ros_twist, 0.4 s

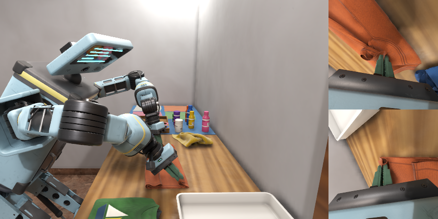R 584 -204 34, 67 -1 -74, -74 1 -67, 3. L 519 62 44, 27 -13 -96, -51 82 -25, 2. Base. Camera 495 -943 455, 4 98 -22, 100 -4 2

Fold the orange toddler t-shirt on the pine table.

right_twist: {linear: {x: 0.000, y: 0.000, z: 0.000}, angular: {x: 0.00, y: 0.00, z: 0.00}}
right_gripper: {position: 0.005}
left_twist: {linear: {x: 0.023, y: 0.006, z: 0.037}, angular: {x: -0.05, y: 0.06, z: 0.16}}
left_gripper: {position: 0.000}
cmd_vel: {linear: {x: 0.000, y: 0.000}, angular: {z: 0.000}}
